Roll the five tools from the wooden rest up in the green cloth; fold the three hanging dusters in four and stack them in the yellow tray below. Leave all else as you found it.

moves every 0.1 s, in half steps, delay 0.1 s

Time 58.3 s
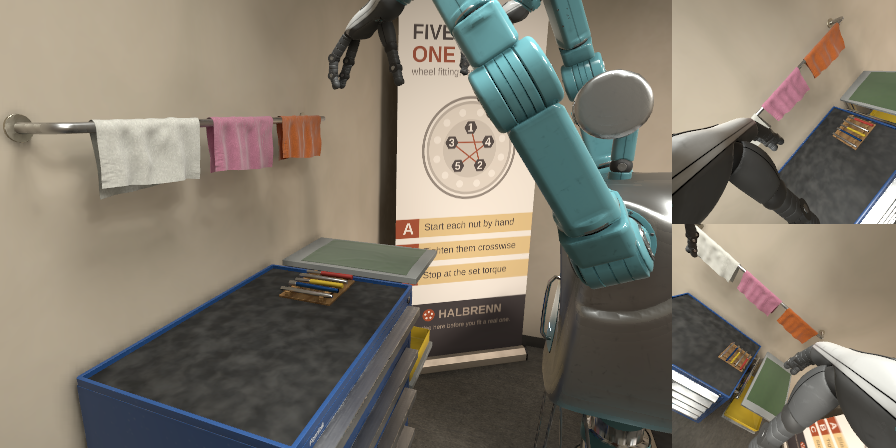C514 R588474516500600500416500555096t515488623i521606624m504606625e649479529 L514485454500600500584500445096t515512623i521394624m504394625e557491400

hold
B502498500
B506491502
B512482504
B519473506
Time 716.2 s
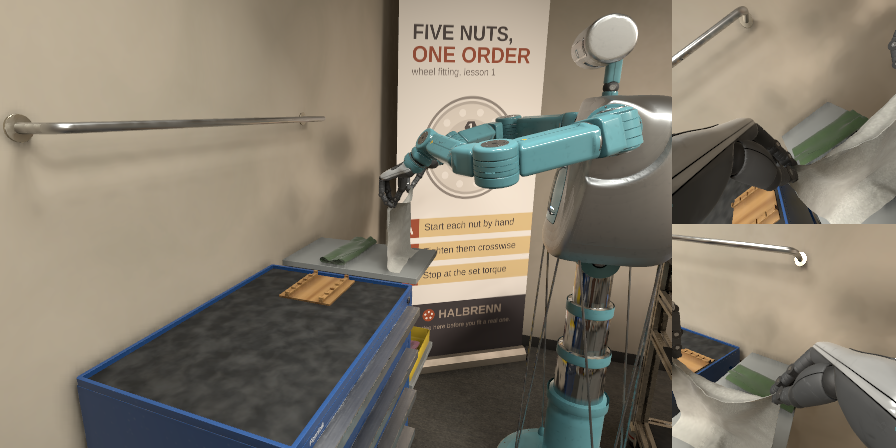C514 R562563628469584456410488541000t514544625i522550625m507552627e662514675 L540565578496598517591511459000t516460625i523448626m504456623e585526489

R480524509 L480522509e498502514
R481522511 L480524509
R480522509 L480522509501500502500
R478522510 L480522509
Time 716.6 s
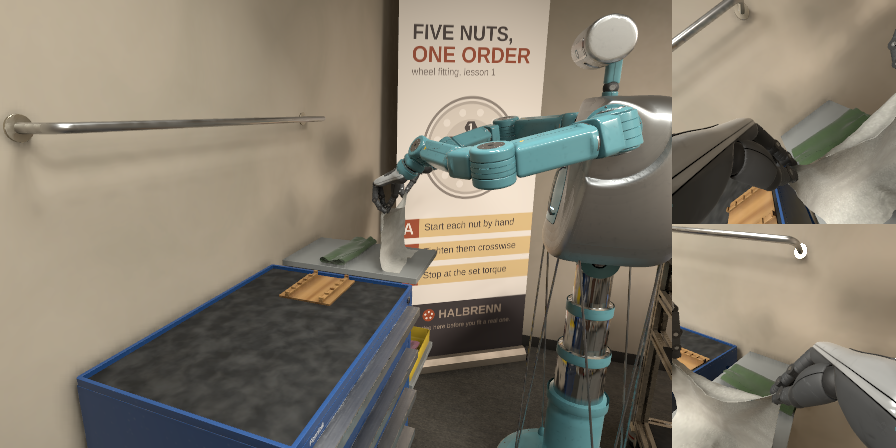C514 R558567630469584455410488541000t514544625i522550625m507552627e659516673 L535570580496598517591511459000t516460625i523448626m504456623e585527492

R478524510501500502500 L480522509
R478522510 L478522510
R481522511 L478522510501500502500
R480522509 L480522509
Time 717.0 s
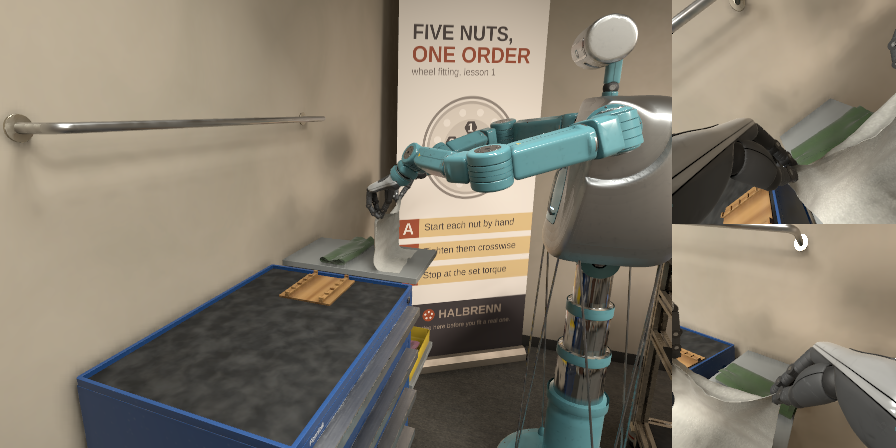C514 R553572632469584456409488541000t514544625i522550625m507552627e656519670 L531575582496598517591511459000t516460625i523448626m504456623e584529496

R478522510501502502500 L480522509
R478522510 L479524507
R480522509 L480524509501500502500
R480522509501500502500 L480522509
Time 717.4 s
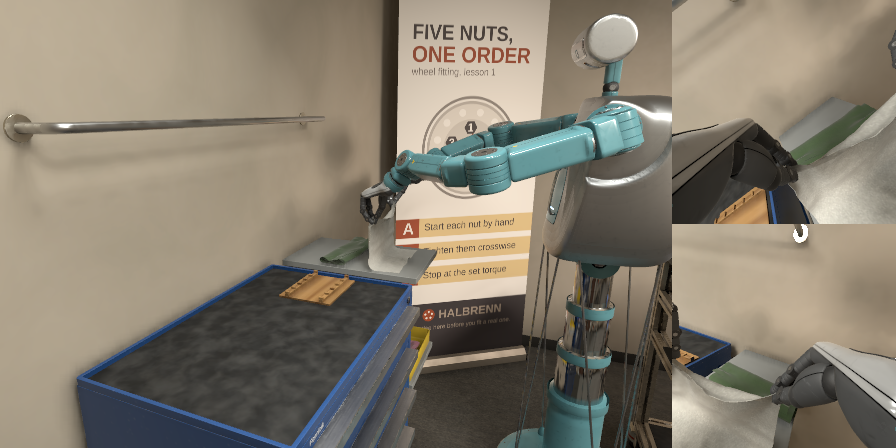C514 R549577634468584456410487541000t514544625i522550625m507552627e653521666 L527580584495598518590512459000t516460625i523448626m504456623e585532500

R478522510 L480520509
R480522509 L480520509
R484518507 L484520507501500502500
R486516508e485500482 L487516506
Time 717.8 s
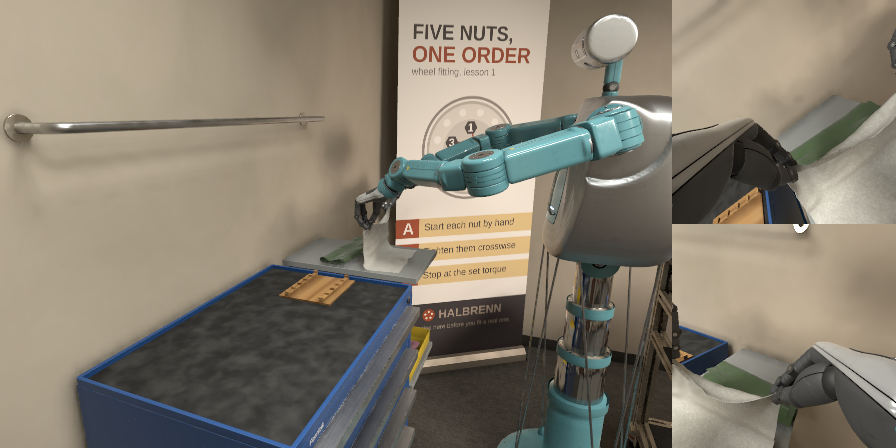C514 R545581636467584456410486541000t514544625i522550625m507552627e650523662 L522584586495598518590513459000t516460625i523448626m504456623e585533505

R489510505501500502500 L489512505
R491506504 L493508503
R495506502 L495504502
L498502501
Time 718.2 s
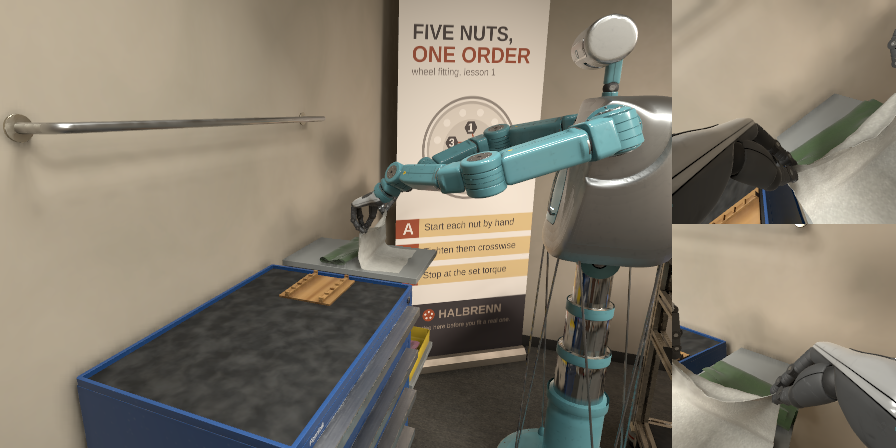C514 R543584637467584457410486541000t514544625i522550625m507552627e648523659 L520587586494598518590513459000t516460625i523448626m504456623e585534507

hold
hold
hold
R502502499 L502502499499500503500
R504504498 L503502497
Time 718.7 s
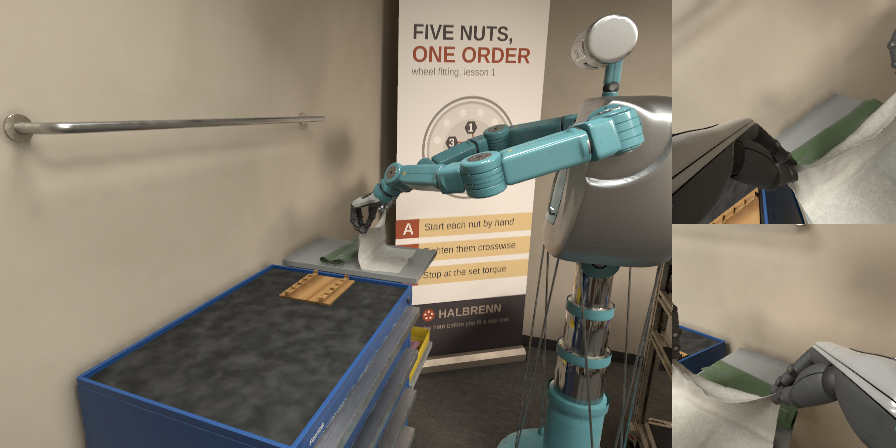C514 R542584637467584457410485541000t514544625i522550625m507552627e648524659 L520587587494598518590514459000t516460625i523448626m504456623e585534507

R509506496501500502500 L508504494500500504500
R513506494502500504500 L512504492502498505500
R518510492502500505500 L515506489501498506500
R520510491503500507500 L518508485500500509500e503504472
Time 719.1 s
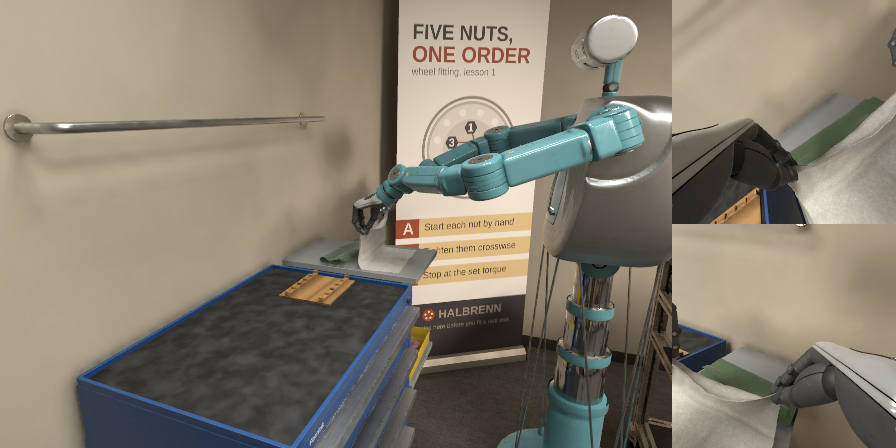C514 R544585636465584457410484541000t514544625i522550625m507552627e651527662 L522587585490598519590517460000t516460625i523448626m504456623e586536503

R523512487504500509500 L521510484500500511500
R525512487504500509500 L526510484502500510500
R526516488505500511500 L526512484503500512500
R526516488505498511500 L527514486503500512500
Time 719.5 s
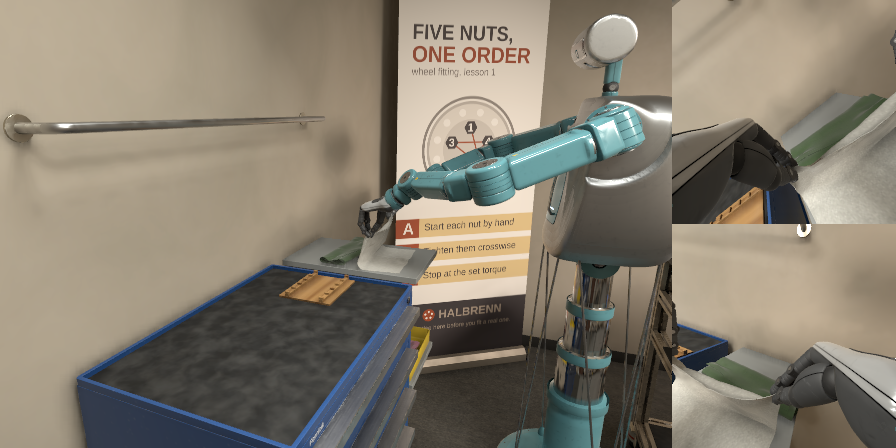C514 R549588634460582460412477540000t514544625i522549625m507552627e657536665 L527590582483597519589524460000t516460625i523448626m504456623e587538496

R526518488505498511500 L526516488505500511500
R526516488505500511500e532540503 L525516487505500511500
R526520488505500511500e533542500 L525518487505500511500
R524520489506500513500e531544497 L524520489505500511500
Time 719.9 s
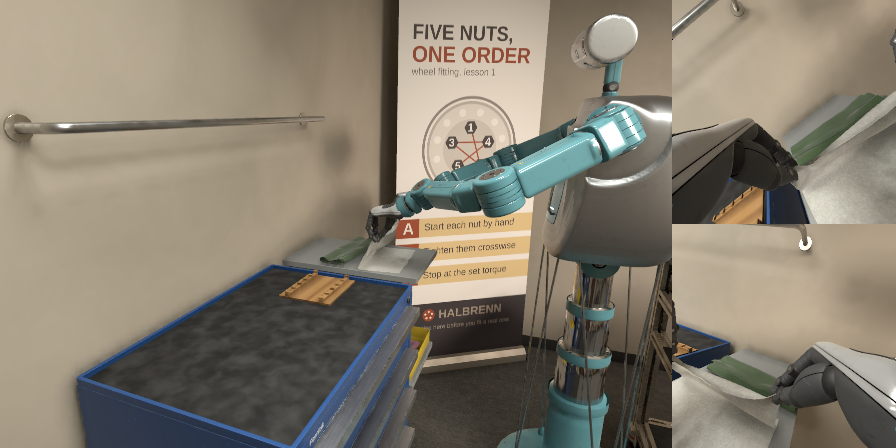C514 R554591631454581463414468539000t514544625i522549625m507552627e664545666 L532593579474594523586533461000t516460625i523448626m504456623e591543490

R524522489506500513500 L523522492505500511500
R522522490505500511500 L520522491505500511500
R520526491503500512500 L520524491505500511500
R518528492503500512500 L520526491505500511500
